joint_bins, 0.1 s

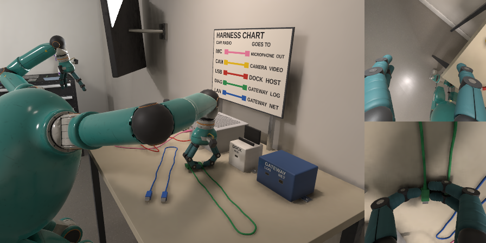R joints 109 114 -75 111 -71 90 46, 412 -446 0, -8 3 -100, -92 39 8, 13, tips 0 -16 128, 12 13 129, -12 15 129. L joints 141 125 -65 126 -67 111 -35, 340 419 165, 24 9 -97, 33 -94 0, 126, tips 0 75 145, 12 -74 147, -12 -74 147. Torso joints 305. Base. Camera -184 -991 432, 65 69 -31, 73 -68 0

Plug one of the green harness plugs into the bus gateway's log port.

128 128 128 128 128 128 128 17 128 128 128 128 128 128 128 128 128 128 128 128 128 128 128 128 255 128 128 128 128 128 128 128 128 128 128 128 128 128
